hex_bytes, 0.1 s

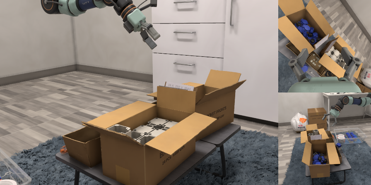R 58 97 992, 63 73 -27, 5 -39 -92, 96. Base. Camera 696, -1 27 96, 100 3 0

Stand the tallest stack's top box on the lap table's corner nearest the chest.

74289883E7EC7EB8A16AB800800800
